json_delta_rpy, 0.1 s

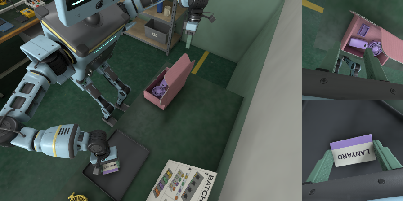R 521 -454 801, 28 -25 -93, -68 -74 0, 73. L 536 264 1062, 12 -17 -98, 19 -96 19, 44. Base. Camera 723 -425 1596, -26 44 -86, 84 55 2

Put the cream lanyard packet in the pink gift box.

{"right": {"position": {"x": -0.1, "y": 0.1, "z": 2.7}, "grip": 0.49}, "left": {"position": {"x": 6.3, "y": 8.8, "z": -3.8}, "rotation": {"roll": -2.4, "pitch": 1.8, "yaw": 2.9}, "grip": 0.66}}
